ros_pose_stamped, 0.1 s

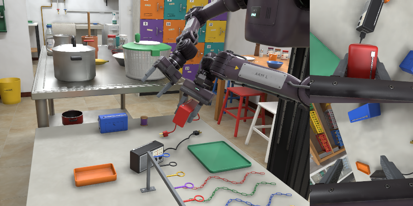R 484 -146 213, 71 13 -69, -70 5 -71, 80. L 403 24 152, 46 1 -89, 69 -63 35, 45. Base. Camera 733 918 515, -23 -92 -32, -97 23 3
right_pose: {position: {x: 0.4837, y: -0.1459, z: 0.2129}, orientation: {x: -0.651, y: 0.650, z: -0.225, w: 0.321}}
right_gripper: {position: 0.0799}
left_pose: {position: {x: 0.4028, y: 0.0245, z: 0.1518}, orientation: {x: 0.877, y: 0.417, z: 0.216, w: 0.097}}
left_gripper: {position: 0.0448}
base: {forward: 0.0000, left: 0.0000, turn_left: 0.000}

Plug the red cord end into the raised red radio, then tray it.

right_pose: {position: {x: 0.4856, y: -0.1455, z: 0.2118}, orientation: {x: -0.651, y: 0.650, z: -0.225, w: 0.321}}
left_pose: {position: {x: 0.4046, y: 0.0247, z: 0.1515}, orientation: {x: 0.878, y: 0.417, z: 0.215, w: 0.098}}
left_gripper: {position: 0.0349}
